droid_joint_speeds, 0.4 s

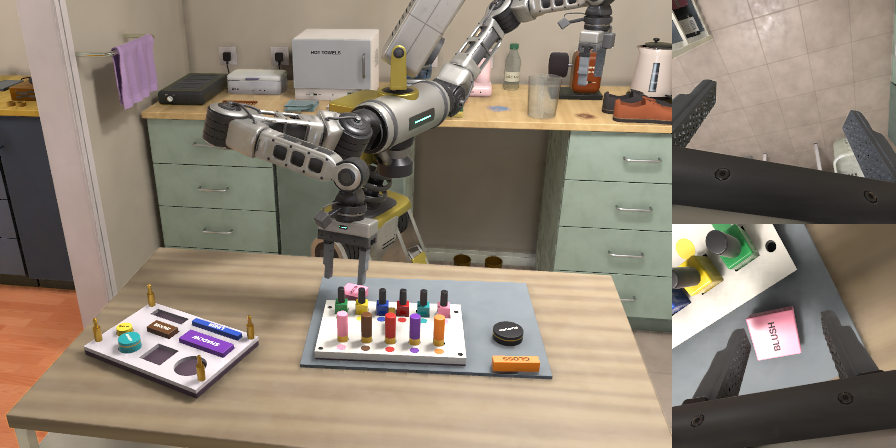R joints 60 121 -70 137 -94 77 97, 215 -458 63, 4 -17 -98, -97 -23 0, 62. L joints -11 131 25 84 130 -102 12, 381 398 326, 0 0 -100, 0 100 0, 110. Torso joints 390. Base. Camera 964 -1427 738, -57 71 -42, 79 61 -2

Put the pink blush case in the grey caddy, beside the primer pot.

[-0.07, -0.17, -0.01, 0.04, -0.12, 0.01, 0.24, 0.44, 0.00, 0.00, 0.00, 0.00, 0.00, 0.00, 0.00, 0.00, 0.000, 0.000, 0.000, 0.000]
